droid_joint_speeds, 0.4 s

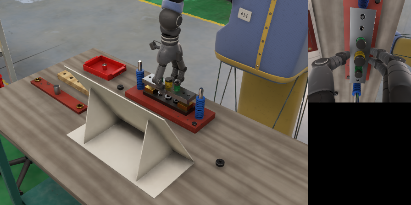R joints 123 31 -115 133 -67 16 6, 549 -108 952, 0 -1 -100, -100 -5 0, 49, tips 0 -37 176, 15 35 178, -15 35 178. Torso joints 605. Camera 1372 626 1651, -58 -57 -58, -70 72 -1

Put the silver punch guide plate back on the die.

[-0.06, -0.01, -0.03, 0.00, 0.02, -0.09, 0.00, 0.77, 0.000, 0.000, 0.000, 0.000, 0.000, 0.000, 0.000, 0.000, 0.000, 0.000]
